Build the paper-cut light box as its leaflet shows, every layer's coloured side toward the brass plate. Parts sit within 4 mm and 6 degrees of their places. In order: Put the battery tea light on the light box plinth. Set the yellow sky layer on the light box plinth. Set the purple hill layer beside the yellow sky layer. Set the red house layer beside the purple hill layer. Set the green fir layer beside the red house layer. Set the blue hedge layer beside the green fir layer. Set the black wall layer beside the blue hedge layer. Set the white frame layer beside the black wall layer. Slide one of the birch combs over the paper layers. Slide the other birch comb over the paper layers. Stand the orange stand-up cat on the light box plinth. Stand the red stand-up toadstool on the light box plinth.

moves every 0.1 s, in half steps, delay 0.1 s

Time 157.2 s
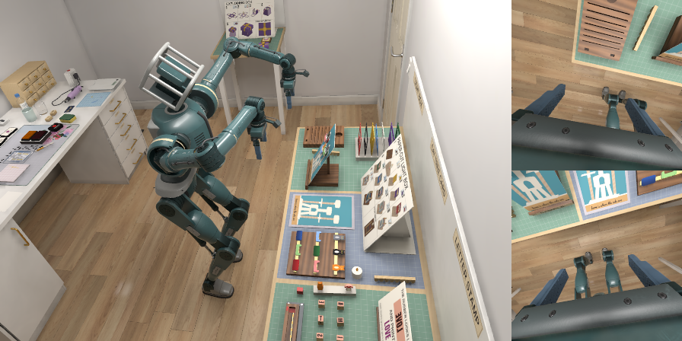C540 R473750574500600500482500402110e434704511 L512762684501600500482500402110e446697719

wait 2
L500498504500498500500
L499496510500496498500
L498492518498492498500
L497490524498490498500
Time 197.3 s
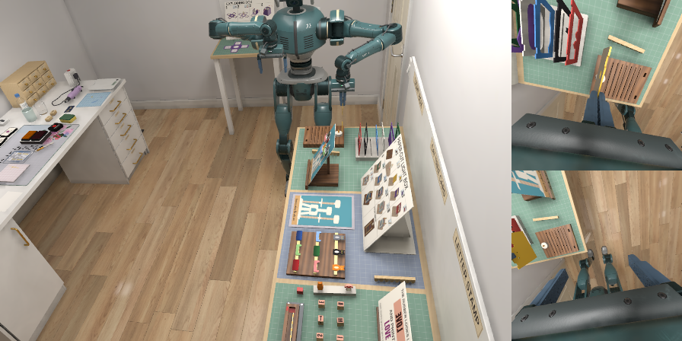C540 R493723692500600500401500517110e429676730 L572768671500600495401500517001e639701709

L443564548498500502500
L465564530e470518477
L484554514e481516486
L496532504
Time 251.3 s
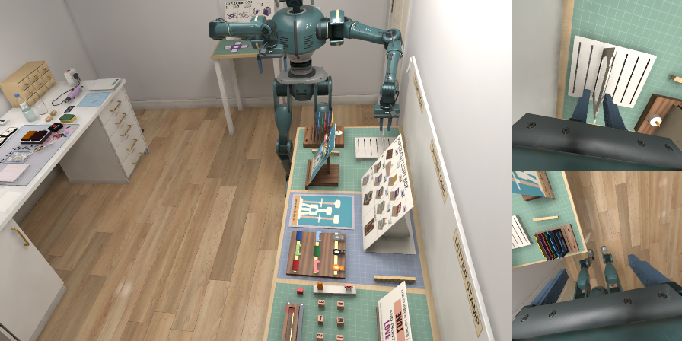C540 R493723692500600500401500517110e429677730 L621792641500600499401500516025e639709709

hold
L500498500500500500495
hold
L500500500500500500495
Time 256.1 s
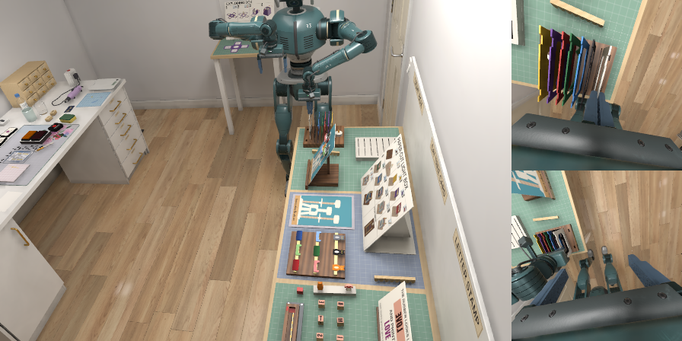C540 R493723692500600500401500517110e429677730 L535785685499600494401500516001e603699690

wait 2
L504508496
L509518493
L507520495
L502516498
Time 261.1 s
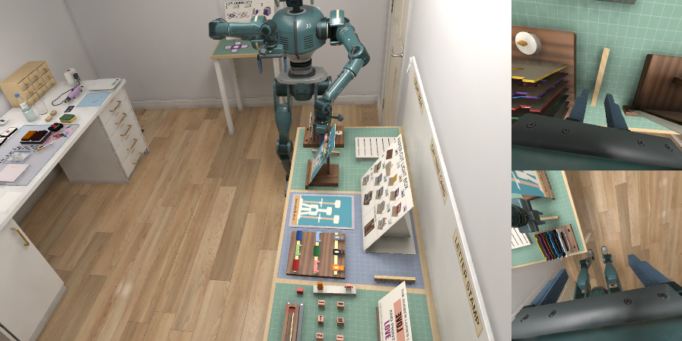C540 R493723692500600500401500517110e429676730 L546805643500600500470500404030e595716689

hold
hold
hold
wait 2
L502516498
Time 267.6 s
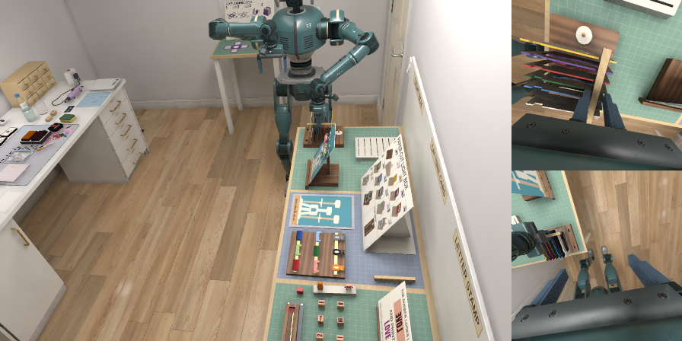C540 R493723692500600500401500517110e429677730 L544790665500600499484499401024e606701691

L556454488500512500500
L588472483500518500500e571484530
L607484479502522500500e579490537
L607484479502522500500e576494540
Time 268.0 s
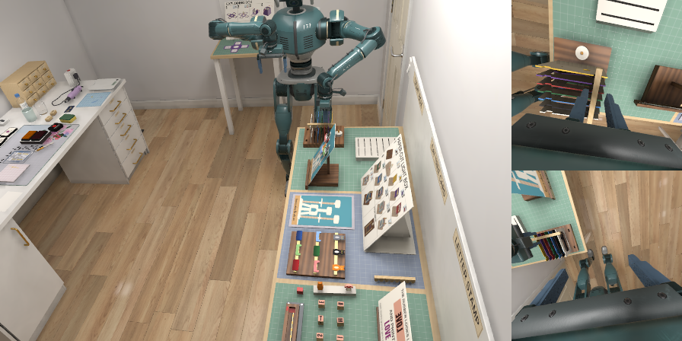C540 R493723692500600500401500517110e429677730 L556782663500600499476499403030e616697695

L605484479500520500500e570498542
L601484479500520500500e564500543
L586488483500518500500e549502535
L564492487500512498500
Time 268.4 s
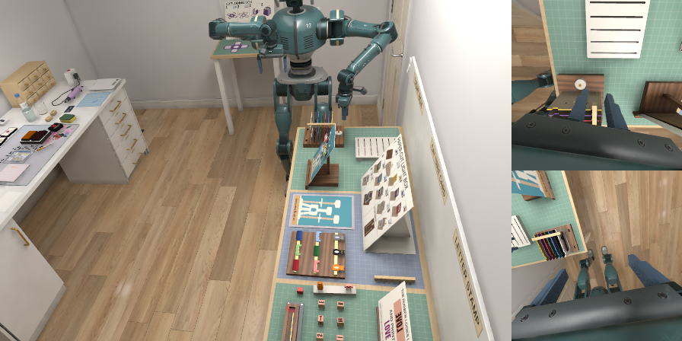C540 R493723692500600500401500517110e429677730 L578778658499600500461499408030e632696704

L533494491500506498500
L510498497
hold
hold
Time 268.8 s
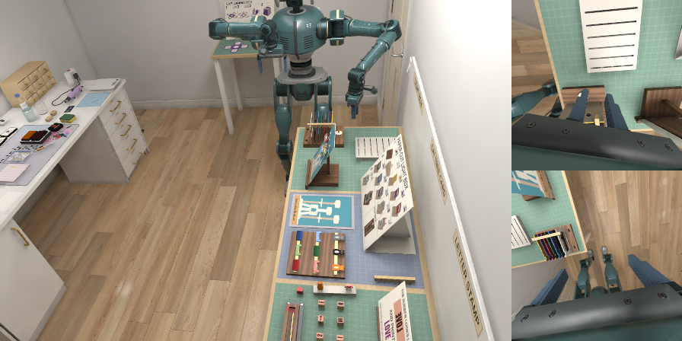C540 R493723692500600500401500517110e429677730 L587777656500600500455500410030e636697707

hold
B500498500
L500500500 B500495500
B500491500
B500487500
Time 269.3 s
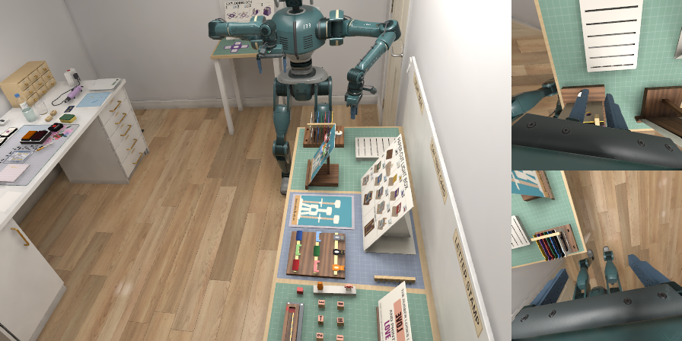C540 R492723692500600500401500517110e428677730 L586777656500600500456500410030e635697707

B500483500
B500479499
B500475499
B500473500
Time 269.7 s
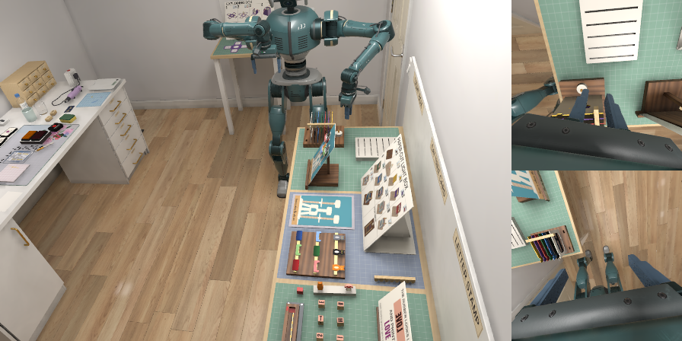C540 R484723694500600500401500517110e422677731 L578777658500600500455500410030e628697708

B500470500
B500468500
B500466499
B500464499
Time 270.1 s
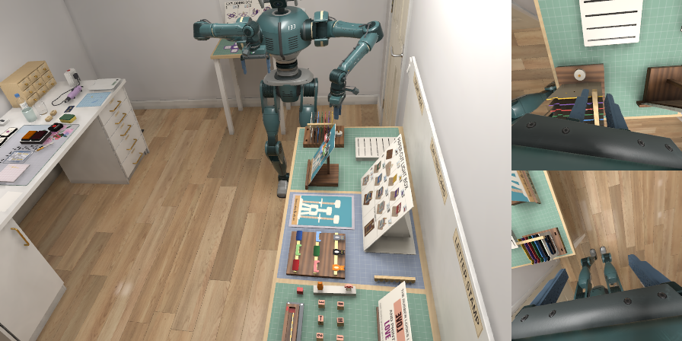C540 R471723696500600500401500517110e409677734 L565777660500600500455500410030e616697710

B500463499
B500462500
B500461500
B500461500
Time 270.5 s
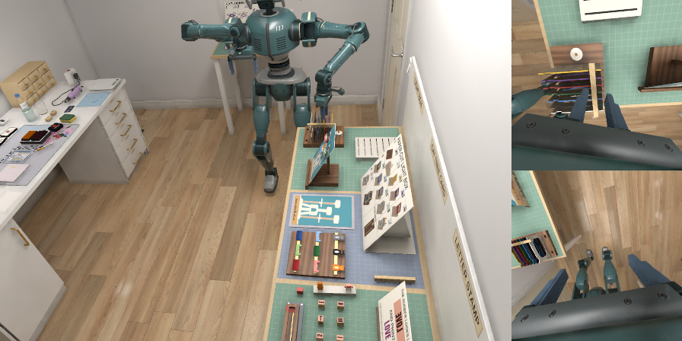C540 R455723699500600500401500517110e393677737 L549777663500600500455500411030e600697713

B500461499
B500462499
B500463499
B500465500
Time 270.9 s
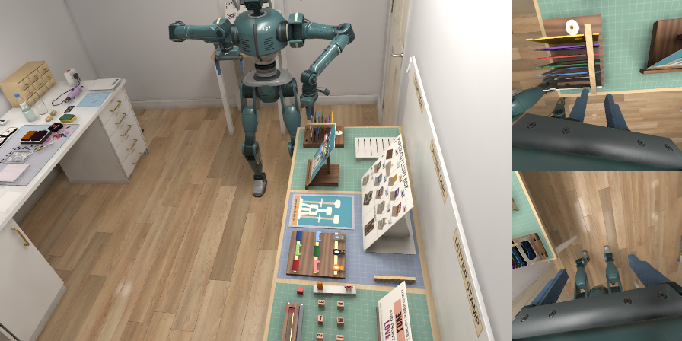C540 R438723702500600500401500517110e376677740 L532777666500600500455500411030e583697716

B500467500
B500469500
B500471499
B500474499
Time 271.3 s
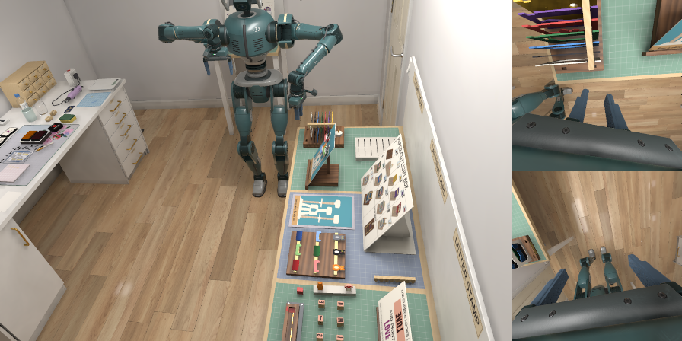C540 R424723704500600500401500517110e362677742 L518777668500600500455500411030e569697718

B500478500
B500481500
B500484500
B500488500
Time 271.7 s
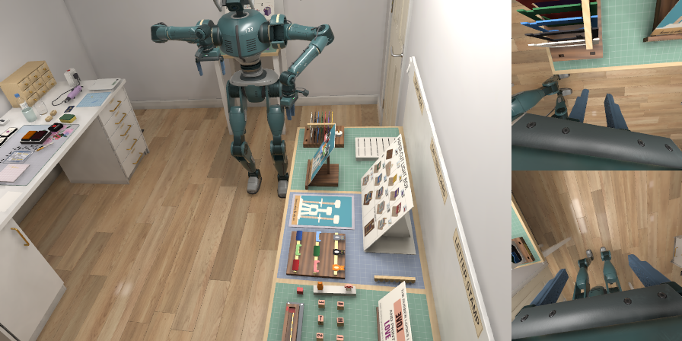C540 R415723706500600500402500517110e352677744 L509777670500600500455500411030e559697720

B500492500
hold
B501499500
B504499501
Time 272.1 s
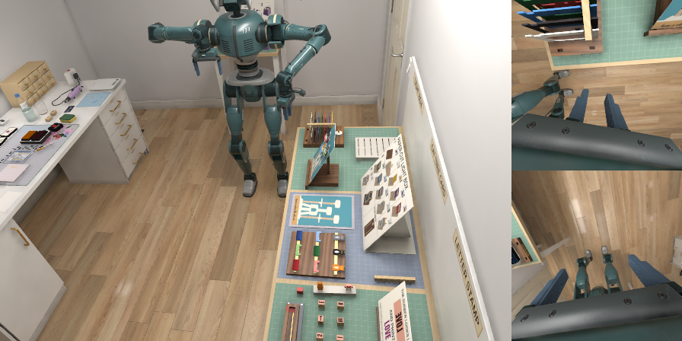C540 R412723707500600500402500517110e348677745 L506777670500600500455500411030e555697720

B508497502
B513496504
B517494505
B520493506
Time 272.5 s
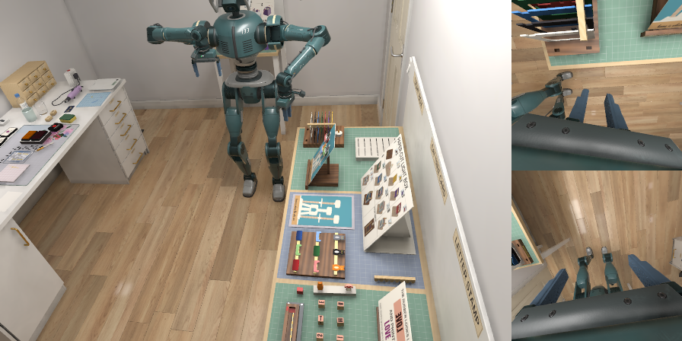C540 R411723703500600500401500516110e347677741 L505777667500600500456500410030e554697718

B524492507
B528491508
B532490509
B536489510
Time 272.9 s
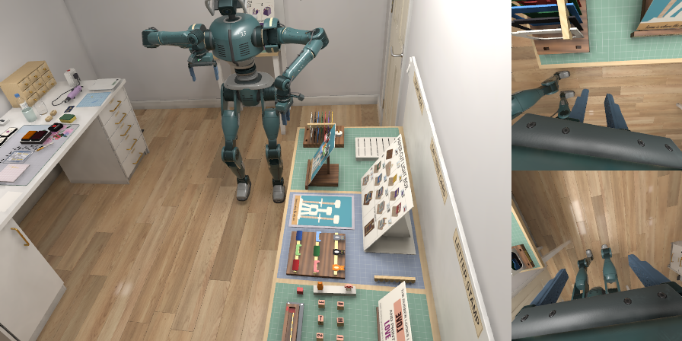C540 R408723692500600500401500514110e344677730 L503777658500600500458500409030e551697711

B540488512
B543487513
B546486514
B549485514
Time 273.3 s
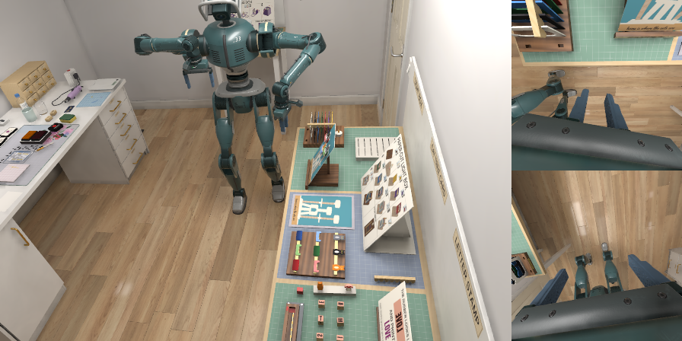C540 R404723674500600500401500511110e338677711 L499777644500600500461500408030e546697699

B552484515
B555483516
B557482517
B560481517
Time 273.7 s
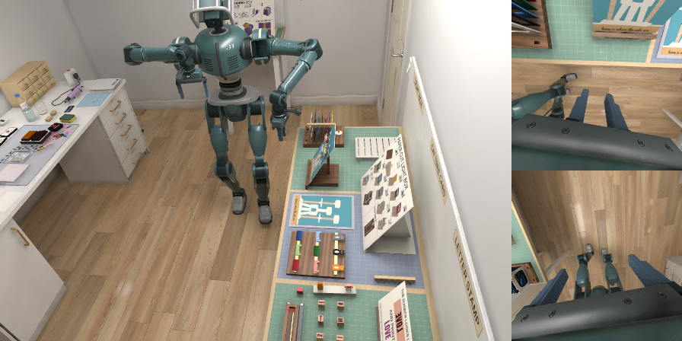C540 R399723650500600500400500506110e332677685 L496777625500600500465500406030e540697682

B562481518
B565481519
B566480519
B568479520
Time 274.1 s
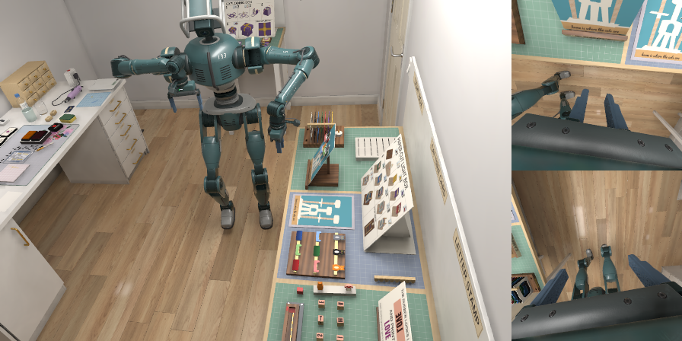C540 R394723622500600500400500501110e326677653 L493777602500600500470500404030e534697662

B569479520
B570479521
B572478521
B573478521
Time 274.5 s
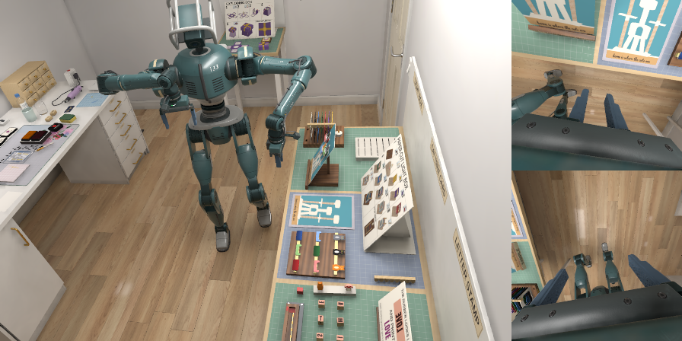C540 R391723591500600500400500494110e321677618 L491777577500600500476500403030e528697640

B573478521
B573478521
B573478521
B573478521
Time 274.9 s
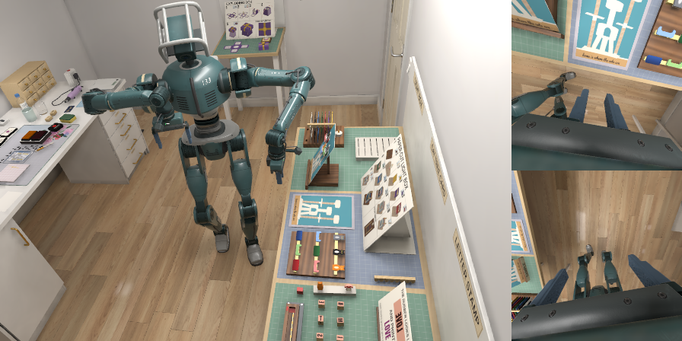C540 R390723558500600500401500488110e319677581 L491777550500600500483500402030e524697615

B572478522
B572478521
B571479521
B570479520
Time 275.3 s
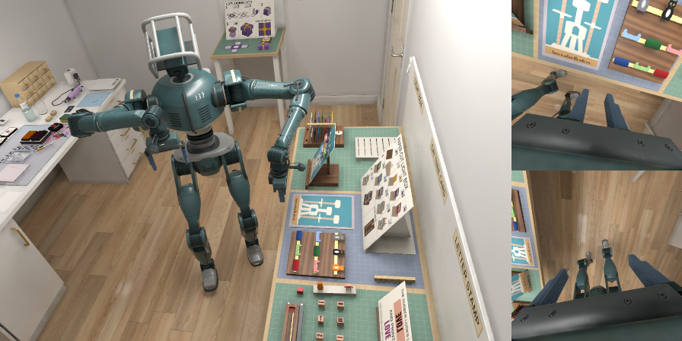C540 R391723525500600500402500482110e318677543 L492777524500600500489500401030e521697591

B568479520
B567479520
B565480519
B563481518
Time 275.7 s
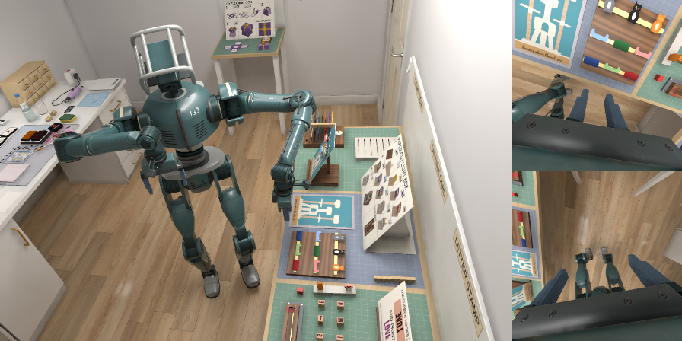C540 R394723494500600500403500476110e320677508 L495777499500600500495500400030e520697568

B561482518
B559482517
B556483516
B553484516
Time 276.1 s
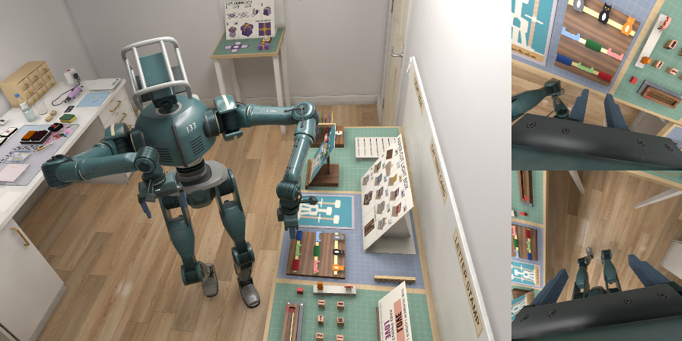C540 R399723467500600500404500471110e324677477 L499777477500600500500500400030e520697547

B551484515
B548485514
B544486513
B540487512
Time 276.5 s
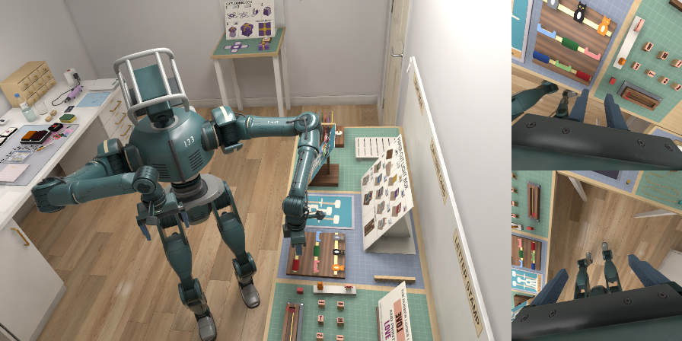C540 R403723445500600501406500467110e328677450 L503777460500600500505500400030e521697530

B537488511
B533490509
B530491508
B526492508
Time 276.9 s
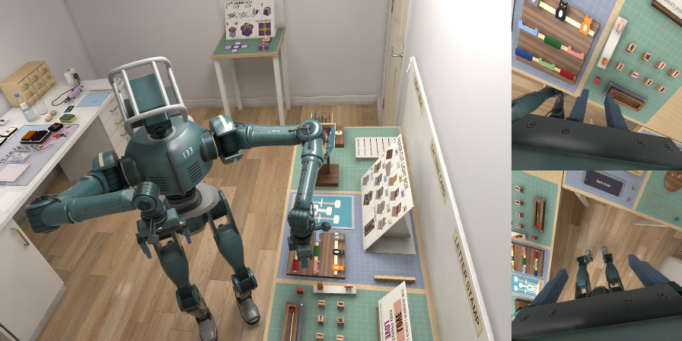C540 R407723430500600500407500464110e332677431 L506777447500600500508500400030e522697517

B522493507
B518494505
B514495504
B510497503
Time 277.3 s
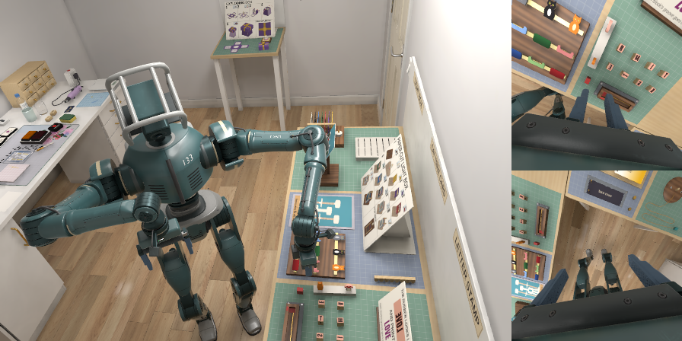C540 R409723420500600500407500462110e335677420 L508777440500600500510500400030e523697509

B506499502
B503501500
B504506500
B509514500
